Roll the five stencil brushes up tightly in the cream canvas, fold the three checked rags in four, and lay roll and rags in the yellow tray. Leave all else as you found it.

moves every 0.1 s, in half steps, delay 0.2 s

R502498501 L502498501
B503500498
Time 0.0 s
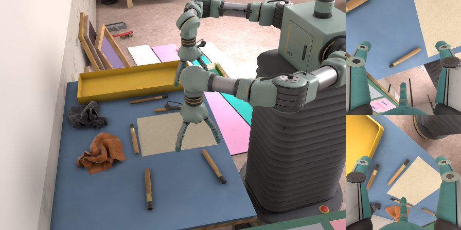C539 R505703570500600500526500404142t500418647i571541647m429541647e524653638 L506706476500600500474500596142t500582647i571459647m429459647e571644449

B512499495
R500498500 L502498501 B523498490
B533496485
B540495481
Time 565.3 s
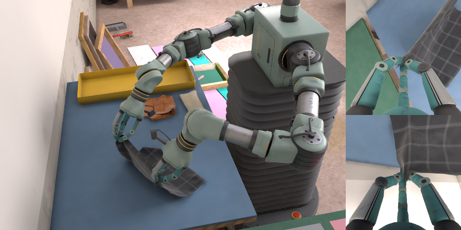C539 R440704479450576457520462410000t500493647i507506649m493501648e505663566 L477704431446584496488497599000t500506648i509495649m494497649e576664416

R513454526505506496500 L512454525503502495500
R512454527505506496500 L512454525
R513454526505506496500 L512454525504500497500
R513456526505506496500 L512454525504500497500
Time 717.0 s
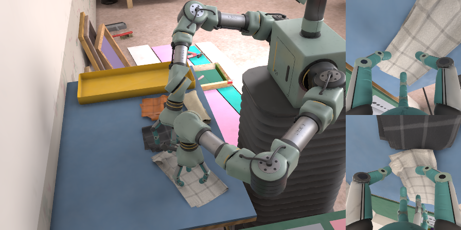C539 R482724487480595478594513470060t500462646i533519647m467519647e510631559 L500730452500600500488500599061t500538647i533481646m467481646e551674402

R570498509508508489500 L479496514
R569502499511510488500 L476498514500502500500
R564506483511510488500e514500450 L475498516
R559510466512510486500 L473498517500504500500
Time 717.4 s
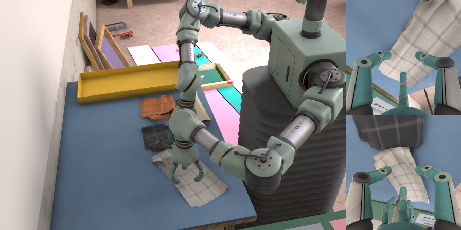C539 R495724490485598484594509467060t500462646i533519647m467519647e512627558 L496730454500600500490500599061t500538647i533481646m467481646e548673405

R557512458512510486500 L473498517
R555514457514510487500 L473500517
R550512463513510489500 L475500516500502500500
R542510469510508490500e507536454 L479500514
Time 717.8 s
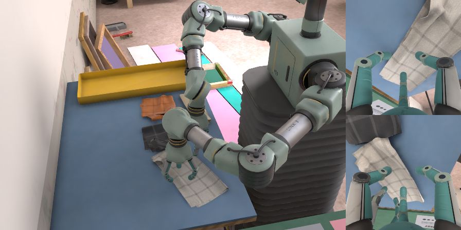C539 R506726484493599493592504461060t500462646i533519647m467519647e515628548 L491730456500600500492500600061t500538647i533481646m467481646e544673409

R533506477507508492500e502532471 L485498510497502501500
R525504484506506494500e499532481 L491498509497502501500
R516502493 L493496508
L498498504
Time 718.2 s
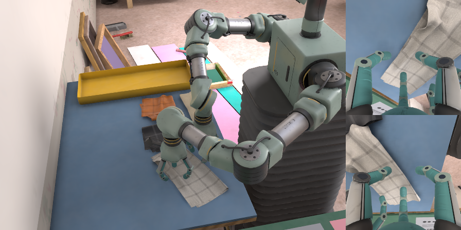C539 R513728478499600499590501456060t500462646i533519647m467519647e517632540 L487731458500600500493500600061t500538647i533481646m467481646e541673412

hold
hold
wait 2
R499498502
hold
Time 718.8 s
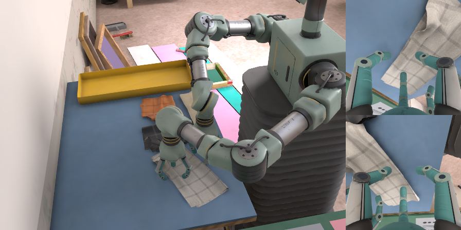C539 R514728477500600500590501456060t500462646i533519647m467519647e517634538 L486731458500600499493501600061t500538647i533481646m467481646e540673413

hold
hold
R501502503 L501500503
R501508503 L501504503
R501518503 L501512503502500501500
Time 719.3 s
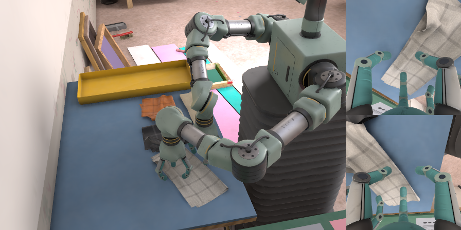C539 R514729477500600500590501456060t500462646i533519647m467519647e517634538 L486731458500600499493501600061t500538647i533481646m467481646e540673413

R501524503e491534500 L501516503502502501500
R500526500e489540503 L499518502
R499524502e488540505 L498516504
R499520502e492532502 L500512504
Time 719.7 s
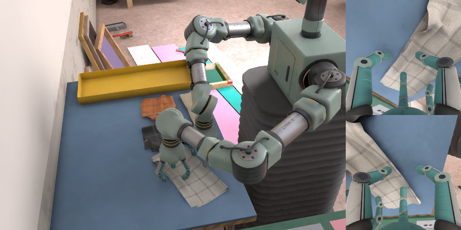C539 R514732477500600501590501456060t500462646i533519647m467519647e516637538 L486734459500600500494500600061t500538647i533481646m467481646e540674413

R501514503498500499500e496520500 L500508504
Re497512501 L501504503
R503502504
hold
